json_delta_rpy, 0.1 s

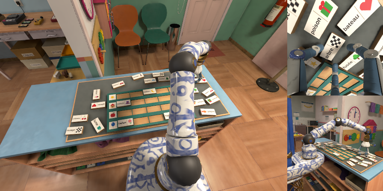R 563 -289 50, 0 0 -100, -100 -7 0, 66, tips 0 -41 147, 36 21 147, -36 21 147. Base. Camera 14 138 663, 61 -11 -79, -18 -98 0

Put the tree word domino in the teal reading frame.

{"arm": {"position": {"x": 0.4, "y": 0.5, "z": -4.2}, "grip": 0.46}}
